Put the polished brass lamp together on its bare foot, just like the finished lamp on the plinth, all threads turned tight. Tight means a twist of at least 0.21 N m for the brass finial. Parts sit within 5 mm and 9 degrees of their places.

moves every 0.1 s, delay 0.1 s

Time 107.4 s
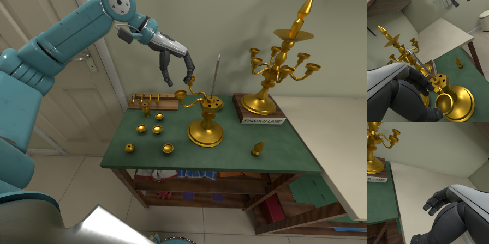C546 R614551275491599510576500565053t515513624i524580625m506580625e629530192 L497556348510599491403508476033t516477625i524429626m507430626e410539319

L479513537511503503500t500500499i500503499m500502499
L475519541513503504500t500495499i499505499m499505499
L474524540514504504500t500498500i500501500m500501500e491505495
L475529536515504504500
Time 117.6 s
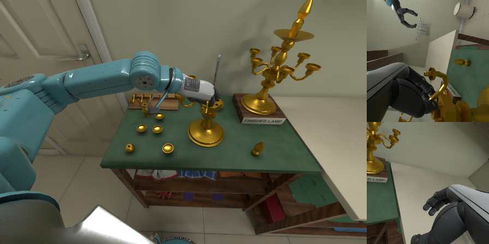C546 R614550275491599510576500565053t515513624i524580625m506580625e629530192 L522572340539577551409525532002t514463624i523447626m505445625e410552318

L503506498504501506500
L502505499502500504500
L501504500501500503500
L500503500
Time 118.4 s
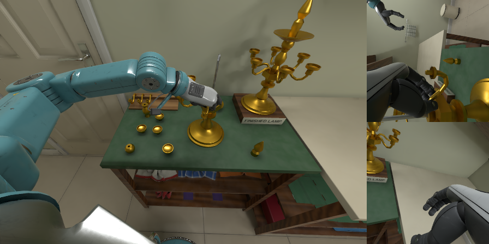C546 R614551275491599510576500565053t515513624i524580625m506580625e629530192 L522575339535577553409515538002t514463624i524446626m505445625e414551320

L493500504500516500500
L492500505500517500500
L492500506500518500500
L492500507500518500500e502502501
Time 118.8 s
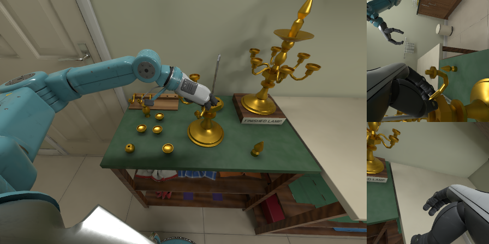C546 R614551275491599510576500565053t515513624i524580625m506580625e629530192 L520575340545577544419515557002t514462624i524446626m505445625e411551319

L493500507500518500500e506503503
L494500507500518500500e510504504
L495500507500519500500
L495500508500518500500
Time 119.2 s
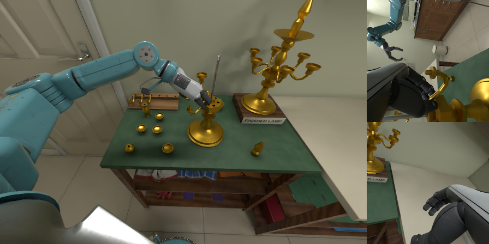C546 R614550275491599510576500565053t515513624i524580625m506580625e629530192 L517575342556577531437515576002t515462624i524446626m505445626e413552320

L496500508501518500500
L496500509501518500500
L497500509500518501500
L497500510500518501500
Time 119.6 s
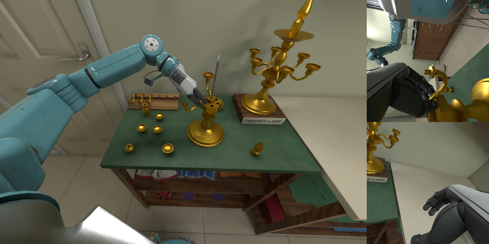C546 R614551275491599510576500565053t515513624i524580625m506580625e629530192 L516575345562577515459515590002t515462624i524446626m505445626e421554323

L498500509500517500500
L499500508501514500500t499488496i499505498
L499500505501510501500
L500500503501505501500
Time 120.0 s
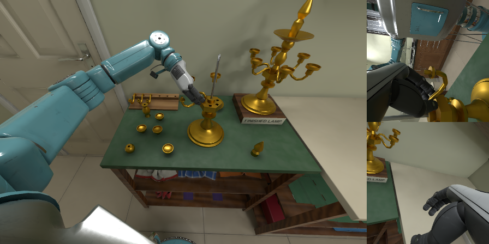C546 R614551275491599510576500565053t515513624i524580625m506580625e629530192 L515575348564577501481515597002t514462624i524446626m505445626e432554326

hold
L500500501500500500500
hold
hold
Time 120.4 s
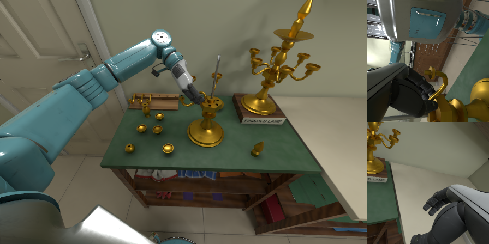C546 R614551275491599510576500565053t515513624i524580625m506580625e629530192 L515575348564577499484515598002t514462624i524446626m505445626e434553326

hold
Lt500494498i500502499m500505498
Lt500499500i500500501m500501500
Lt500501500i500499500m500499500
Lt500502500i499499500m500498500
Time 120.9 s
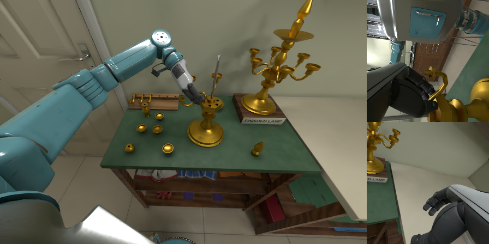C546 R614551275491599510576500565053t515513624i524580625m506580625e629530192 L515575348564577499484515598004t515463625i524445627m505444626e434553326

Li500497499m500498499
Lt500503500m500498500
Lt500508500i501488500m500492500
Li500490500m500492500
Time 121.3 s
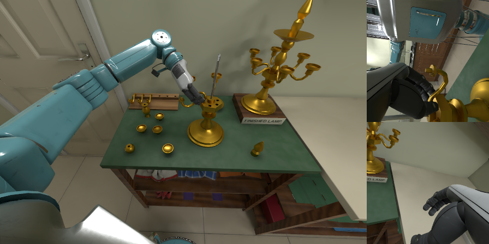C546 R614551275491599510576500565053t515513624i524580625m506580625e629530192 L515575348564577499483515597009t514466625i524442626m505441626e434553326

Li500493500
Lt501502500m501498500
Lt501501500
hold
L496495500
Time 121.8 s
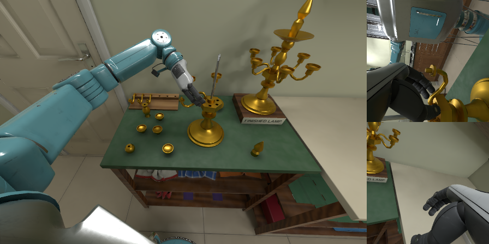C546 R614551275491599510576500565053t515513624i524580625m506580625e629530192 L515575348564577499483515597024t515472624i524433626m506434626e434553326

L488486500
L480476499500499502500t500505500i500496500m500495500e484486499
L475470496500498505500t500511500i500490500m500489500e481481499
L472470490499497508500t500515500i500485500m500485500e478481497
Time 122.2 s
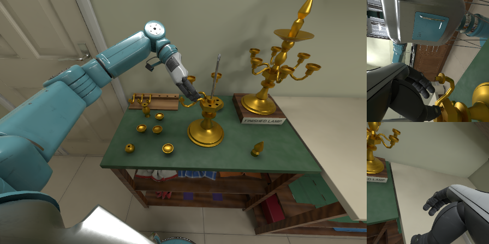C546 R614550275491599510576500565053t515513624i524580625m506580625e629530192 L509568348562578500482514597029t515475625i524431626m506431626e431550326

L469475481499495512500t500514500i500486500m500486500
L469489476498494515500
L472509475497493516500
L478528477497494517500
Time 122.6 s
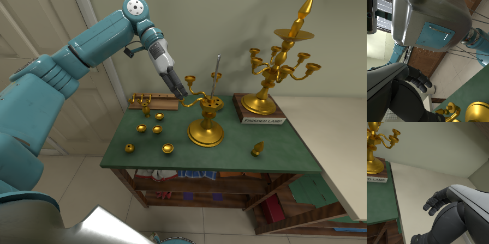C546 R614550275491599510576500565053t515513624i524580625m506580625e629530192 L496561340547588503472512595059t515490625i524416626m507416626e420544324

L484542480496494518500
L489551482496494518500e491509495
L492554483496494519500
L495554484495494519500
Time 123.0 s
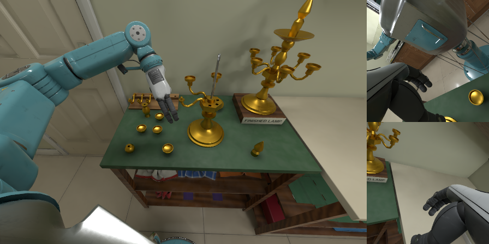C546 R614550275491599510576500565053t515513624i524580625m506580625e629530192 L489579332523597502461508592060t515491625i524415626m507415626e413547320

L497553485494494518500
L499546488495495516500
L499535492497496513500
L500522496498498508500e508504503
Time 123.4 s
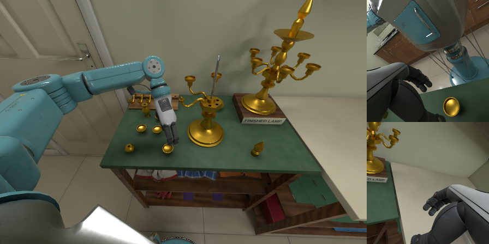C546 R614550275491599510576500565053t515513624i524580625m506580625e629530192 L487600326499600495452504588060t515491625i524415626m507415626e416553321

L500510498
hold
L500499500500500500500
hold
L500501500
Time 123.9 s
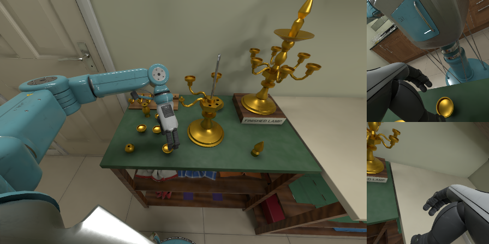C546 R614550275491599510576500565053t515513624i524580625m506580625e629530192 L486603325494600494451502587060t515491625i524415626m507415626e418554321

L499511500
L498520499500499500500
L498523498
L499521499t500497500i500502500m500503500
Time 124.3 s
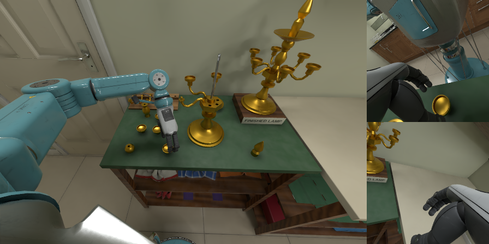C546 R614550275491599510576500565053t515513624i524580625m506580625e629530192 L486609325494600493451503587060t515491625i524415626m507415626e417556321

L499518499i499500500m500502500
L499515499t500492500i499503500m500504499
L499509499t500500499i500499500m500501500
Lt500495499i500503499m500504499
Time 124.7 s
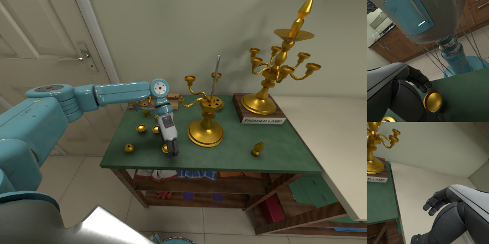C546 R614550275491599510576500565053t515513624i524580625m506580625e629530192 L486616324494600493451503587053t515486625i523417626m506418625e417559320

L500501500t500502500i500502500m499500500
Lt500498501i500502500m500503500
Lt500496500i500505500m500505500
hold
Lt500496500i500505500m500505500
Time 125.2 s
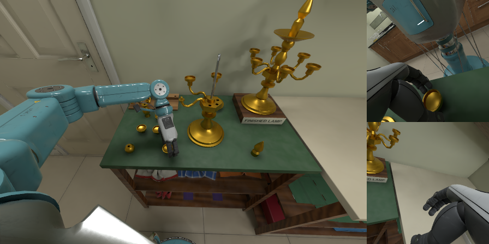C546 R614550275491599510576500565053t515513624i524580625m506580625e629530192 L486616324494600494451503587049t515484625i523420625m506422625e417559320

Lt500496500i500505500m500505500
Li500505500m500505500
Lt500501500i500505500m501500500
Lt500499500i501500500m500501500
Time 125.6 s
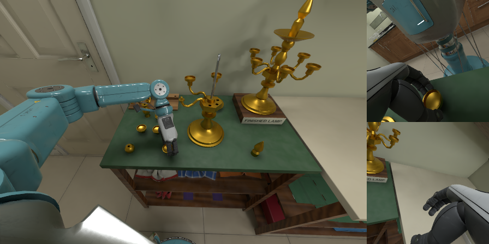C546 R614550275491599510576500565053t515513624i524580625m506580625e629530192 L486616324494600494451503587039t515481624i523426625m506427625e417559320

Lt500493499i500502500m500503499
Lt501486498i499504499m499506498
Lt501486497i499506499m500506498
Lt501486497i499507498m500508498
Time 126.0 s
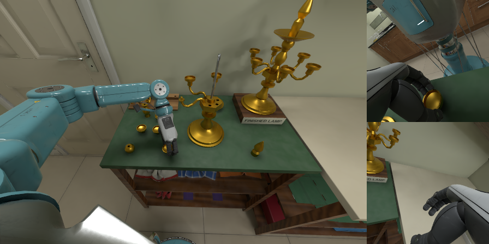C546 R614550275491599510576500565053t515513624i524580625m506580625e629530192 L486616324494600494451502587037t515480624i524427626m506428625e417559320

Lt501486497
Li499508498
Lt501485497
hold
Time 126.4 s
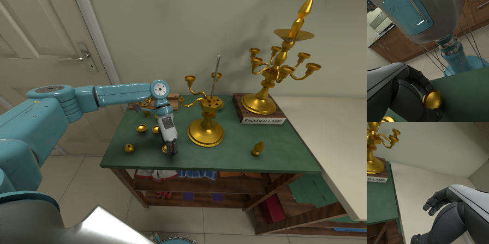C546 R614550275491599510576500565053t515513624i524580625m506580625e629530192 L486616324494600494451502587036t515479624i524428625m506428625e417559320

L500493500m500508498
L500483500t501484497
L500475501500498500500
L499474502500494500500
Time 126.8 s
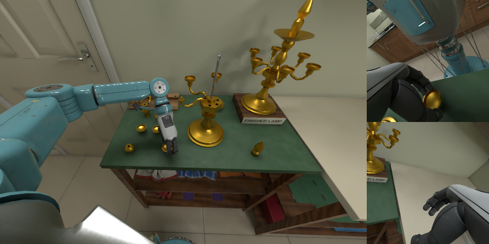C546 R614550275491599510576500565053t515513624i524580625m506580625e629530192 L485613324494600493450502587036t515479624i524428625m507428625e417558320

L496471504499489500500e487485497
L494465507499484500500e482482495
L493460510499481500500e481482493
L493459511499480500500e483484493
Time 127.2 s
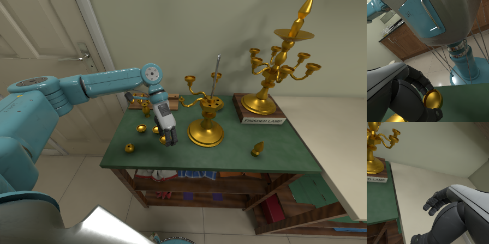C546 R614550275491599510576500565053t515513624i524580625m506580625e629530192 L484601326495600492438503579036t515479624i524428625m507428625e412552319

L494459513499480500500e483484492
L495460515499480500500
L497462516499480500500
L499465517499480500500
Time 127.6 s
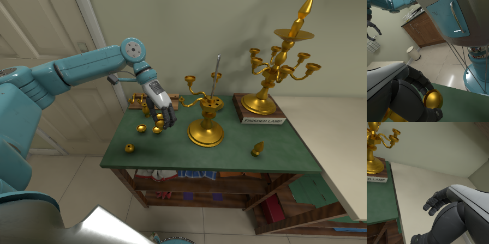C546 R614550275491599510576500565053t515513624i524580625m506580625e629530192 L482584331497599490418504558036t515479624i524428625m507428625e406546316

L501467518499480499500
L503470519499480499500
L506474519499480499500
L510477520499480499500
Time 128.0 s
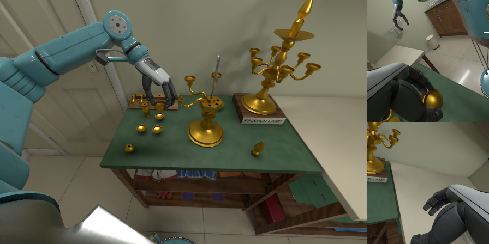C546 R614550275491599510576500565053t515513624i524580625m506580625e629530192 L482570338501599488405505532036t515479624i524428625m507428625e404542315

L514481520500480499500
L516485521500480499500
L518488520499480499500e509491505
L519491520499480499500e508491504
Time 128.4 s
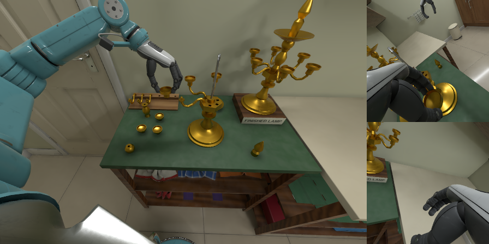C546 R614550275491599510576500565053t515513624i524580625m506580625e629530192 L487562347506599488400506503036t515479624i524428625m507428625e406539317

L519493517500483499500
L515496513500486499500
L510498508500491499500
hold
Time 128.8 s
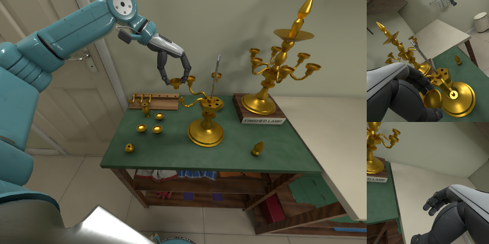C546 R614550275491599510576500565053t515513624i524580625m506580625e629530192 L495559354510599488403507478036t515479624i524428625m507428625e410536319

L501500501
hold
hold
L502500490
L505501480
